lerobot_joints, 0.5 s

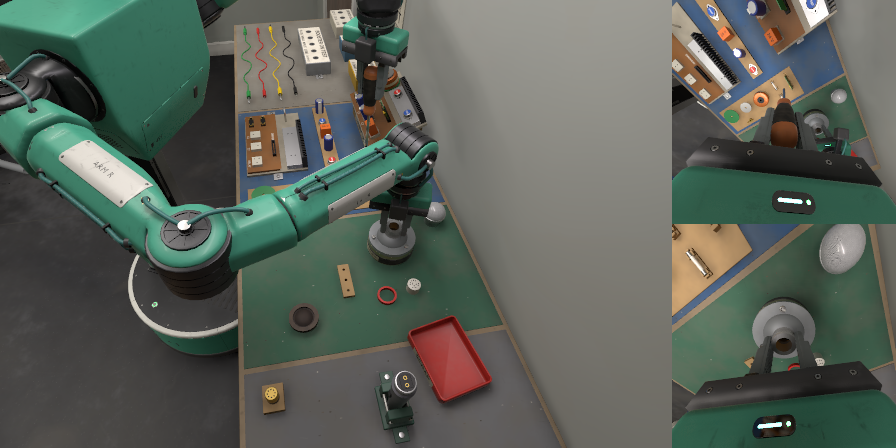R joints 86 21 -89 78 86 -89 -41, 674 -83 875, 0 -1 -100, 99 12 0, 32. L joints 121 27 -106 97 116 -86 141, 563 86 1074, 0 1 -100, 97 -24 0, 29. Torso joints 565. Base. Camera 709 -579 1497, -19 59 -78, 95 32 0
{"right_j1.pos": 85.7, "right_j2.pos": 21.5, "right_j3.pos": -88.9, "right_j4.pos": 78.0, "right_j5.pos": 85.5, "right_j6.pos": -89.2, "right_j7.pos": -40.6, "right_grip.pos": 29, "left_j1.pos": 120.6, "left_j2.pos": 26.9, "left_j3.pos": -106.3, "left_j4.pos": 97.5, "left_j5.pos": 116.2, "left_j6.pos": -85.7, "left_j7.pos": 141.5, "left_grip.pos": 26, "t1.pos": 564.7, "forward.pos": 0.0, "left.pos": 0.0, "turn_left.pos": 0.0}

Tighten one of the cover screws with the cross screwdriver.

{"right_j1.pos": 86.3, "right_j2.pos": 21.7, "right_j3.pos": -88.2, "right_j4.pos": 78.4, "right_j5.pos": 86.2, "right_j6.pos": -90.2, "right_j7.pos": -39.4, "right_grip.pos": 47, "left_j1.pos": 120.8, "left_j2.pos": 25.7, "left_j3.pos": -105.8, "left_j4.pos": 96.1, "left_j5.pos": 116.7, "left_j6.pos": -86.3, "left_j7.pos": 141.4, "left_grip.pos": 0, "t1.pos": 564.7, "forward.pos": 0.0, "left.pos": 0.0, "turn_left.pos": 0.0}
